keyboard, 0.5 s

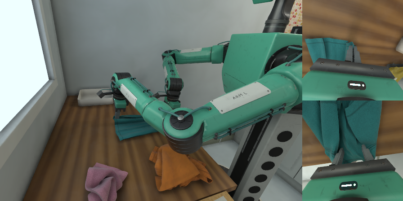R 144 432 728, 0 100 1, -34 -1 94, 57. L -146 394 650, -16 97 16, -33 -20 92, 3. Base. Camera 1227, 3 41 91, 100 -8 0

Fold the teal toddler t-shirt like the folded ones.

L> a7 f11 w41 k9 l3 x2
